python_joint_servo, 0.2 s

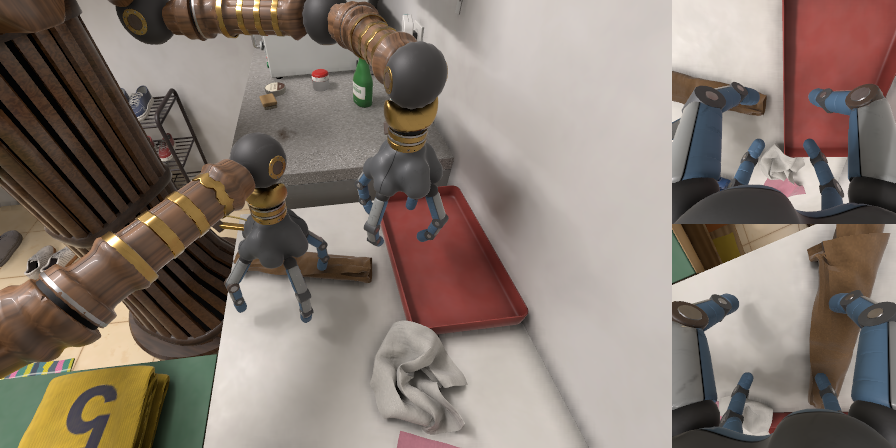R joints 43 80 -94 118 76 -98 21, 589 -165 867, 2 -14 -99, 59 80 -10, 165, tips 0 -92 179, 92 0 179, 0 92 179, -92 0 179. L joints 15 89 -86 74 87 -94 -52, 781 -8 959, 0 0 -100, 34 94 0, 100, tips 0 60 179, 59 0 179, 0 -59 179, -60 0 179. Torso joints 251. Base. Camera 834 -444 1419, -26 62 -74, 94 33 -5
right.servo_j([0.754, 1.401, -1.641, 2.056, 1.324, -1.718, 0.362])
right.gripper.move(0.165)
right.move_thumb(0.000, -0.092, 0.179)
right.move_index(0.092, 0.000, 0.179)
right.move_middle(0.000, 0.092, 0.179)
right.move_ring(-0.092, 0.000, 0.179)
left.servo_j([0.268, 1.549, -1.500, 1.284, 1.525, -1.634, -0.908])
left.gripper.move(0.100)
left.move_thumb(0.000, 0.060, 0.179)
left.move_index(0.059, 0.000, 0.179)
left.move_middle(0.000, -0.059, 0.179)
left.move_ring(-0.060, 0.000, 0.179)
torso.move(0.251)
base.move(0.000, 0.000, 0.000)

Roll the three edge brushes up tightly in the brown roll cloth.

right.servo_j([0.756, 1.395, -1.649, 2.054, 1.314, -1.714, 0.359])
left.move_middle(0.000, -0.060, 0.179)
